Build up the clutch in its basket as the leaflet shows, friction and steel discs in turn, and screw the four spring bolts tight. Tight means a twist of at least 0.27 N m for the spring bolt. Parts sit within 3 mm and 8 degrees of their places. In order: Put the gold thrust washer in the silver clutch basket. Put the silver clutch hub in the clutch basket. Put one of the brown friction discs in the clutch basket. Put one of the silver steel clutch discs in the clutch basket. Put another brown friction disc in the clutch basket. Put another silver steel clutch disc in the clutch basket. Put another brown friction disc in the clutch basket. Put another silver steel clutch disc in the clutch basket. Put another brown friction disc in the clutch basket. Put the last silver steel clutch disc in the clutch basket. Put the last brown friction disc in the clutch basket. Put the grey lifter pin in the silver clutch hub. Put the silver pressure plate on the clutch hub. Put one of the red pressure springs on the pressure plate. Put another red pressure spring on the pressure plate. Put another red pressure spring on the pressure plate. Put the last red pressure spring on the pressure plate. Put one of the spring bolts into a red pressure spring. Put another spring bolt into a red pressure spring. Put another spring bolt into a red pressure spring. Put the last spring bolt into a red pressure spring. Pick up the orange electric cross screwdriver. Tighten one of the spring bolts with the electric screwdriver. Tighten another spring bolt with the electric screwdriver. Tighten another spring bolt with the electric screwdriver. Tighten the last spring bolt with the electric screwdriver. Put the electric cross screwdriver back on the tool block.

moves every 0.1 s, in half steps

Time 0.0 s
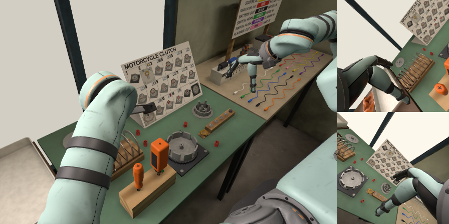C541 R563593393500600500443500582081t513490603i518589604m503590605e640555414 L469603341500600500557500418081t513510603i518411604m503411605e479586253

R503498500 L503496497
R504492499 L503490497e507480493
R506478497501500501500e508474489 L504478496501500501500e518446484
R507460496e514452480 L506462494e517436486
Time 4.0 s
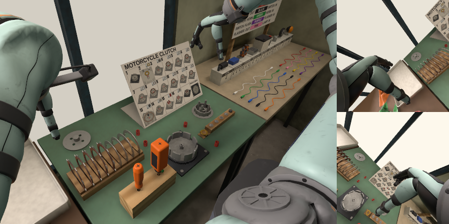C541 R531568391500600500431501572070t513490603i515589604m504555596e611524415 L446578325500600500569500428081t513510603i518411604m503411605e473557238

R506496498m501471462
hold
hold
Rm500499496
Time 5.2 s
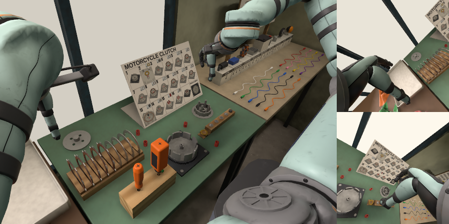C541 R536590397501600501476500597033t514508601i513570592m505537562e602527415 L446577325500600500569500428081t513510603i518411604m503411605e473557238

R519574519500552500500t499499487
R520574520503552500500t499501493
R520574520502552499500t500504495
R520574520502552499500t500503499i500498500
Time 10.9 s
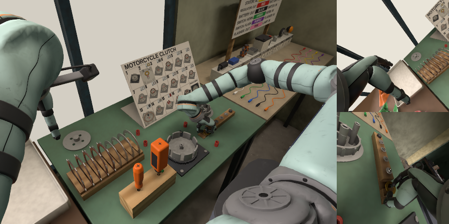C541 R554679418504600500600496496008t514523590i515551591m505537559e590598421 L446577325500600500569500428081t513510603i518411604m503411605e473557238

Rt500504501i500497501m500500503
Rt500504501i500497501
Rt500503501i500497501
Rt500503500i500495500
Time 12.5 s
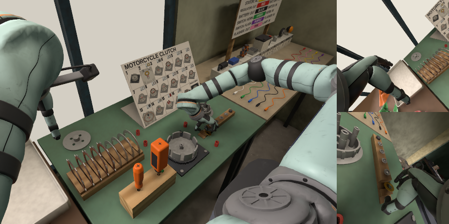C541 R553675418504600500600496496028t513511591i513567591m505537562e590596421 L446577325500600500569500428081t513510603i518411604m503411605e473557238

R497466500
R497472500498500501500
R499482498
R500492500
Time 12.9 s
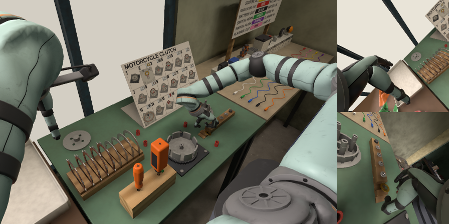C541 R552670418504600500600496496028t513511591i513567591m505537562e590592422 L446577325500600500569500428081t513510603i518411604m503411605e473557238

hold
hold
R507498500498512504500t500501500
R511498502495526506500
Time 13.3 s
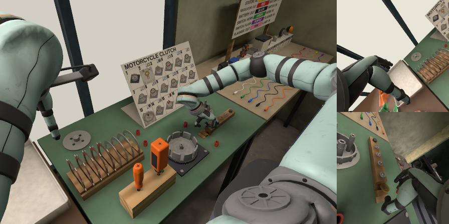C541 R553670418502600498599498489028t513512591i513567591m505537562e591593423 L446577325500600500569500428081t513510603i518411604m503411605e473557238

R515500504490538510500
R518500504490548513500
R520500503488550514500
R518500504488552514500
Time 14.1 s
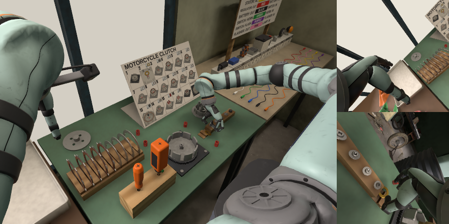C541 R558671419479597489570507429027t513512591i513567591m505537562e615603426 L447577325500600500569500428081t513510603i518411604m503411605e473557238

R504500499497510502500
R502498499
R503498498500502500500
hold
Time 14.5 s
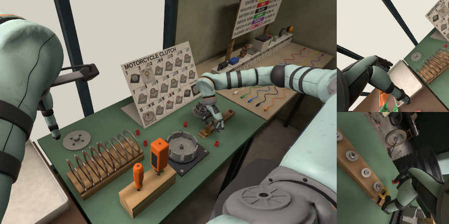C541 R558671419478597489567507426027t513512591i513567591m505537562e617604426 L446577325500600500569500428081t513510603i518411604m503411605e473557238

hold
hold
R499510496502502503500
R495524494504504505500
R494530495504504505500
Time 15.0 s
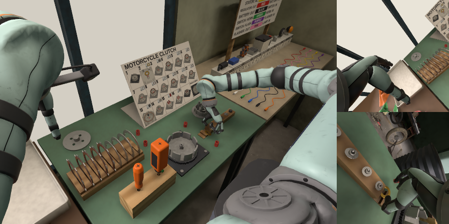C541 R558674419476597491566509425027t513512591i513567591m505537562e617606425 L447577325500600500569500428081t513510603i518411604m503411605e473557238

R495530496
R498522497
R498512497
hold
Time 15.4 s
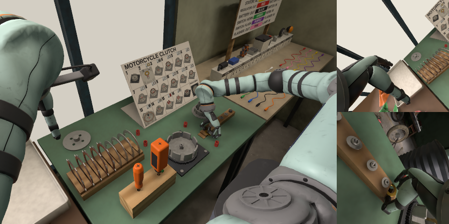C541 R556680418475597491565510425027t513512591i513567591m505537562e615609424 L447577325500600500569500428081t513510603i518411604m503411605e473557238

hold
hold
Rt500505500i500495500
hold
Ri500495500
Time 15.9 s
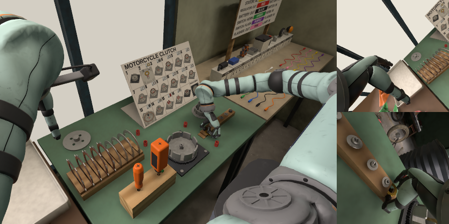C541 R556680418475597492565510425024t513514591i513565591m505537562e615609424 L447577325500600500569500428081t513510603i518411604m503411605e473557238

Ri500495500
Ri500495500
Rt500499500i500495500
Rt500496500i501495500
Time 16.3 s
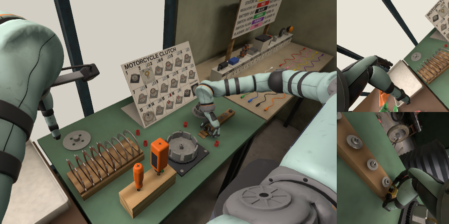C541 R556680418475597492565510425018t513517591i514559592m505537562e615609424 L447577325500600500569500428081t513510603i518411604m503411605e473557238

Rt500500499i500498499
Rt500504499i500497499m500500497
Rt500503499i500499499
Rt500503500i500498500
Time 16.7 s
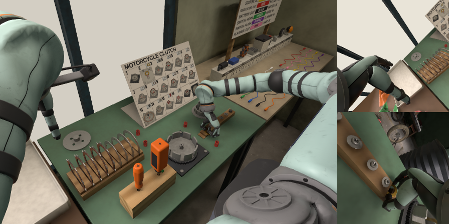C541 R556680418475597492565510425017t513517590i514557591m505537560e615609424 L447577325500600500569500428081t513510603i518411604m503411605e473557238

R502500499m500500497
hold
Ri500497499
Rm500500499
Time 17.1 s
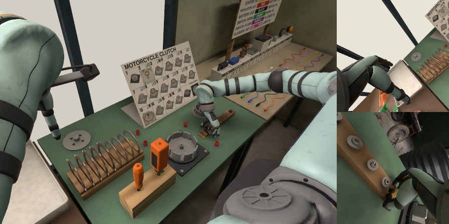C541 R556680418475597492565510425017t513518591i514557592m505537558e615609424 L447577325500600500569500428081t513510603i518411604m503411605e473557238

R503496498t501502499i501496498m500500498
R503490498
R502488499t500503499m500500498
R500488500i500497499
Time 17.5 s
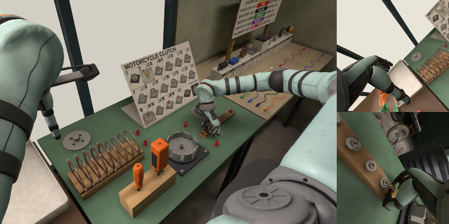C541 R556678418475597492565510425016t514518591i515557591m505537556e616608424 L447577325500600500569500428081t513510603i518411604m503411605e473557238

R502488499
R502490499
hold
hold
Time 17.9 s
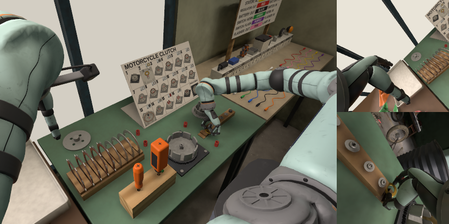C541 R556677418475597492565510425016t514519591i514557591m505537555e616608424 L447577325500600500569500428081t513510603i518411604m503411605e473557238

hold
R502492499
R502488499
R502484499
R503482498
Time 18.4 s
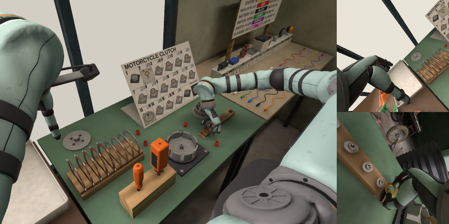C541 R556675418475597492565510425016t514519591i514557591m505537555e616607425 L447577325500600500569500428081t513510603i518411604m503411605e473557238

R503478498
R499476496500500497500
R492468489499504496500
R484460482499506496500
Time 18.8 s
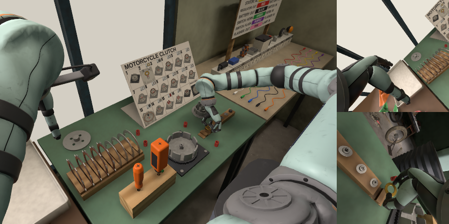C541 R555670417477597492564509424016t514519591i514557591m505537555e616604426 L447577325500600500569500428081t513510603i518411604m503411605e473557238

R479460478501508494500
R477460475500508493500
R475460473500510493500
R473464470500514490500
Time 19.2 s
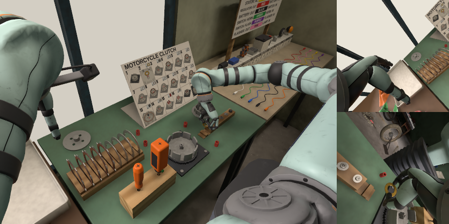C541 R550661412481598494559506420016t514519591i514557591m505537555e612602426 L447577325500600500569500428081t513510603i518411604m503411605e473557238

R469470468500516487500
R466476468500518487500
R463482467500522487500e459514485
R462488466502524486500e456516481
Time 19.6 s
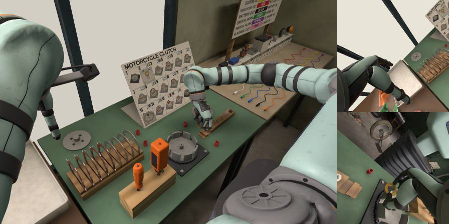C541 R542656405491600497548501412016t514519591i514557591m505537555e604603424 L446577325500600500569500428081t513510603i518411604m503411605e473557238

R462490466503524483500e453512480
R461490467503524483500
R461494467503524483500
R462500469503526483500
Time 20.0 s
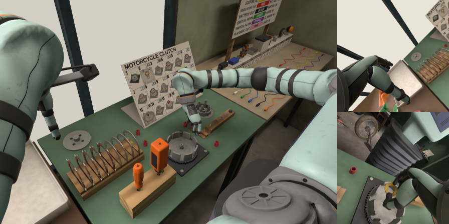C541 R533655397504600499530498405016t514519591i514557591m505537555e593605419 L446577325500600500569500428081t513510603i518411604m503411605e473557238

R463514473504528485500
R466526478504526485500
R475534486505522486500
R481540491503516490500
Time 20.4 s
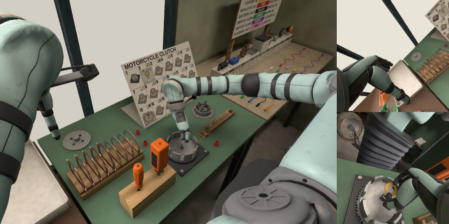C541 R527660393516599500513498401016t514519591i514557591m505537555e584608413 L446577325500600500569500428081t513510603i518411604m503411605e473557238

R491536494502510496500
R499528498
R503516500
R504506502t499502498m500501499
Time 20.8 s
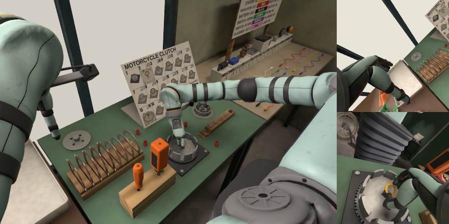C541 R524668392520598500506499400016t514519591i514557591m505537555e582611409 L446577325500600500569500428081t513510603i518411604m503411605e473557238

R504502499
hold
hold
hold
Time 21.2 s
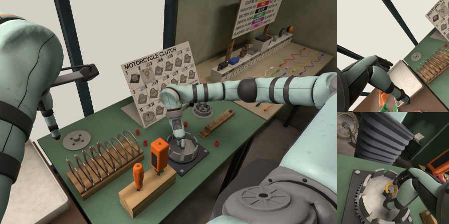C541 R525668392519598500506499400016t513519591i514558591m505538554e582611409 L446577325500600500569500428081t513510603i518411604m503411605e473557238

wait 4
R504502502
R504508502
R504510499
R504510499
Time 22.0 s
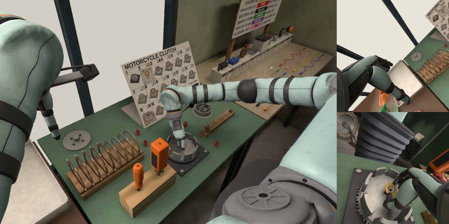C541 R525670392519598500506499400016t513519591i514558591m505538554e582612409 L446577325500600500569500428081t513510603i518411604m503411605e473557238

R503512500
R503512500
R502512499
R502510499
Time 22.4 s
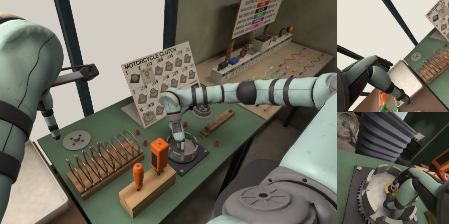C541 R525674392519598500506499400017t513519590i514558592m505538554e581613407 L446577325500600500569500428081t513510603i518411604m503411605e473557238

hold
R504498499
hold
hold
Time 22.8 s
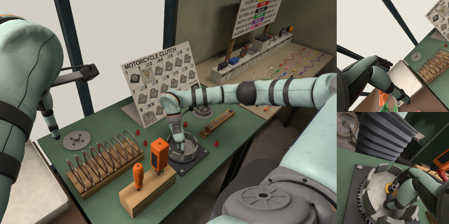C541 R525674392519598500506499400016t513519590i514558592m505538554e581613407 L446577325500600500569500428081t513510603i518411604m503411605e473557238

Rt500501499i501497499
Rt500500499i500499500
Rt500499500i500501500
Rt500498500i500502500
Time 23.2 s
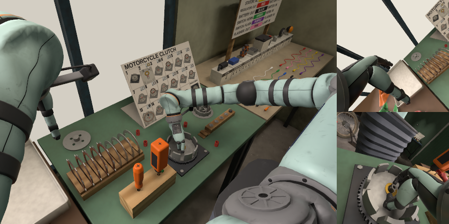C541 R525674392519598500506499400017t513518590i514558592m505538554e581613407 L446577325500600500569500428081t513510603i518411604m503411605e473557238

Rt500498500i500503500
Rt499496500i499505500m500500501
Rt499493501i499508500m500499504
Rt500495501m500500505
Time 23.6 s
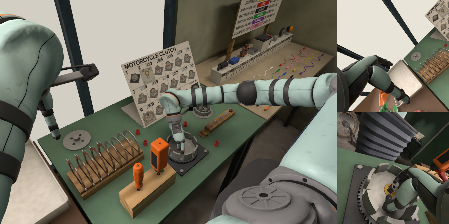C541 R525674392519598500506499400026t512513591i513565592m505537556e581613407 L446577325500600500569500428081t513510603i518411604m503411605e473557238

Rt500497500m500500505
Rm500500504
Rm500499503
Rt501500500m500499502
hold
Rm500500501
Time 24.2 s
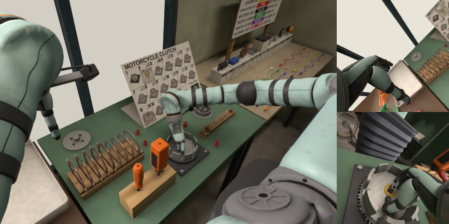C541 R525674392519598500506499400028t513511591i513567592m505536562e581613407 L446577325500600500569500428081t513510603i518411604m503411605e473557238

hold
R502492499
R502472499
R503448500
R506434501
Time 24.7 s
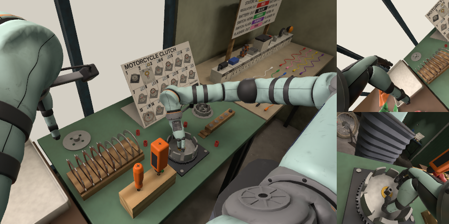C541 R525669392519598500506499400028t513511591i513567592m505537562e582611409 L446577325500600500569500428081t513510603i518411604m503411605e473557238

R504430499e505480516
R502454499
hold
hold
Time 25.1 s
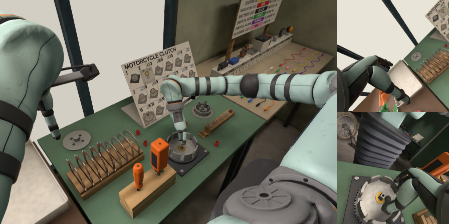C541 R525659392519598500506499400028t513511591i513567592m505537562e584608412 L447577325500600500569500428081t513510603i518411604m503411605e473557238

R503498500
hold
Rt500496503i500506502m500501504
Rt501486509i500520505m499509519
Rt501474508i503534501m498538534
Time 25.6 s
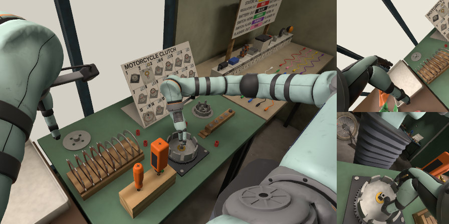C541 R525659392519598500506499400036t513507594i513574594m505538568e584608412 L446577325500600500569500428081t513510603i518411604m503411605e473557238

Rt500466499i504533497m498566526
Rt499470491i504521494m499566509
Ri503511495m500543494
hold
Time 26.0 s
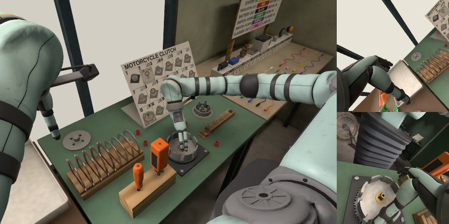C541 R525659392519598500506499400081t513473594i517606592m503601596e584608412 L446577325500600500569500428081t513510603i518411604m503411605e473557238

Rt500497496
R505496504500502500500t500502501i500498502m500497503
R513490520501512502500t500508506i500492506m500491507
R524482542502524503500t500511509i500489509m500488509
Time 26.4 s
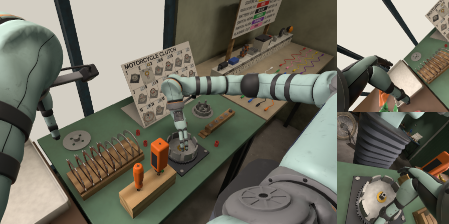C541 R526659394519598500502499400081t513471591i518607592m503607594e586608413 L446577325500600500569500428081t513510603i518411604m503411605e473557238

R535476564504536505500t500510507i500489508m500490507
R542472581505546506500t500507504i500496503m500495503
R546474586505550506500t500503502m501500500
R546480586504550505500t500496497i500497501m500499500
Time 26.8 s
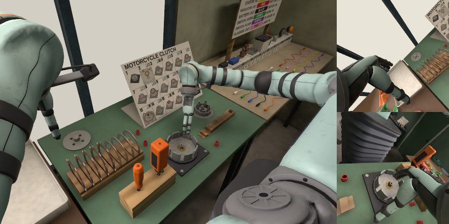C541 R533654411514599498470502405081t513482599i518598599m503598600e603609421 L447577325500600500569500428081t513510603i518411604m503411605e473557238

R544486587504550505500t500494496i500498501m500499501
R543492585505550506500t500499500e564514505
R543500585505548506500t500503502i500500501m500499501e559516499
R544506587506548505500t500503502e552514496
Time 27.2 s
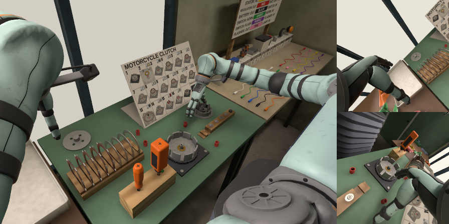C541 R542652430508600496436502423081t513479598i518597600m503597601e618612422 L447577325500600500569500428081t513510603i518411604m503411605e473557238

R544514587506550505500t500503501
R545522584505550506500i500497501m500499500
R543528582508550507500t500505502i500495502m500497501
R540530577506546505500t500501501i500500499m500500501
